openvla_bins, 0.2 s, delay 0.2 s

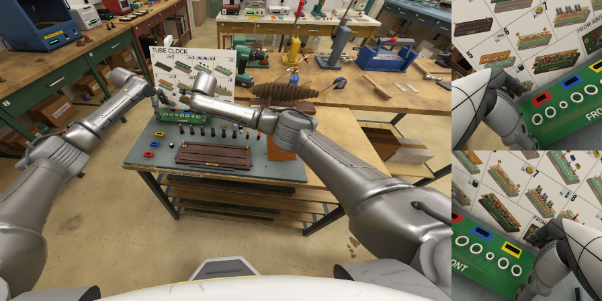R -103 -190 797, -13 62 77, 12 -76 63, 104, tips 9 -10 133, 25 112 135, 6 113 135, -11 113 131. L -316 -209 811, 12 64 76, -11 77 -63, 104, tips 9 10 133, 25 -112 135, 7 -113 135, -11 -113 131. Base. Head -4 50. Camera 554, 0 -64 -77

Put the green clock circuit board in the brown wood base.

128 132 133 128 128 128 255 128 128 128 128 128 128 128 128 128 128 128 128 128 132 133 128 128 128 255 128 128 128 128 128 128 128 128 128 128 128 128 128 128 128 128 128
